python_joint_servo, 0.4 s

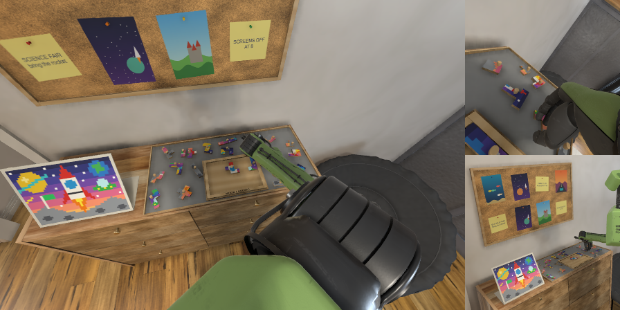R joints -2 38 103 -114 107, 348 -472 64, -2 -5 -100, -34 -94 6, 18, tips 15 31 125, 24 63 126, 6 63 125, -10 40 66. Torso joints 914. Base. Head -40 52. Camera 109 -48 712, 47 -39 -79, -64 -77 0
arm.servo_j([-0.040, 0.666, 1.791, -1.982, 1.869])
arm.gripper.move(0.018)
arm.move_thumb(0.015, 0.031, 0.125)
arm.move_index(0.024, 0.063, 0.126)
arm.move_middle(0.006, 0.063, 0.125)
arm.move_ring(-0.010, 0.040, 0.066)
torso.move(0.914)
base.move(0.000, 0.000, 0.000)
head.move(-0.696, 0.908)

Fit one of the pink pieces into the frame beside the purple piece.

arm.servo_j([-0.038, 0.664, 1.790, -1.982, 1.868])
arm.move_index(0.023, 0.063, 0.126)
arm.move_middle(0.006, 0.064, 0.125)
base.move(0.000, 0.000, -0.087)
